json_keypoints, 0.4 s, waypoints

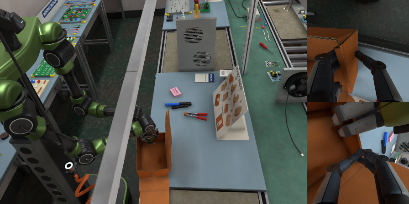R 529 125 98, 8 66 -74, 7 74 67, 0, tips 0 -5 145, 12 5 146, -12 5 147. L 462 158 41, 15 -23 -96, -4 97 -24, 7, tips 0 0 145, 12 -25 146, -12 -23 146. Base. Camera 751 -872 1342, -15 71 -69, 99 10 -11
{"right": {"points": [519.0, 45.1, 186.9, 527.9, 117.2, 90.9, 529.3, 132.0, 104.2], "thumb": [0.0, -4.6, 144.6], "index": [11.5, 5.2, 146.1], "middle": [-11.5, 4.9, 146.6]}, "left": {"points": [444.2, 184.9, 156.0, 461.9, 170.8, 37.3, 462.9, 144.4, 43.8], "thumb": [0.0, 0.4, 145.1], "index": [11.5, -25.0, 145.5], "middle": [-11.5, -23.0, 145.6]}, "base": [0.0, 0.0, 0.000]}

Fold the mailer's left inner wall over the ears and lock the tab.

{"right": {"points": [519.6, 72.0, 192.6, 530.1, 148.9, 100.5, 532.0, 162.9, 114.6], "thumb": [0.0, -2.5, 143.3], "index": [11.5, 3.4, 144.7], "middle": [-11.5, 2.9, 146.1]}, "left": {"points": [444.6, 187.1, 155.1, 462.6, 168.3, 37.6, 463.4, 148.9, 42.5], "thumb": [0.0, -1.6, 143.9], "index": [11.5, -23.9, 145.5], "middle": [-11.5, -19.8, 145.0]}, "base": [0.1, -0.3, -0.001]}
